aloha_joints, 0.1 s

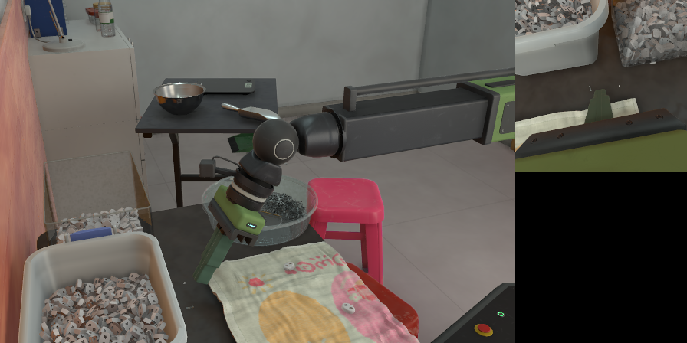R joints -70 264 1 -59 -2, 365 859 43, 17 48 -86, 95 -32 0, 0. Torso joints 483. Camera -264 1291 593, 68 -60 -43, -66 -75 0
[-1.216, 0.264, 0.011, -1.034, -0.029, 0.00, 0.483]

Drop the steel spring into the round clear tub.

[-1.234, 0.302, -0.003, -1.121, 0.001, 0.24, 0.483]
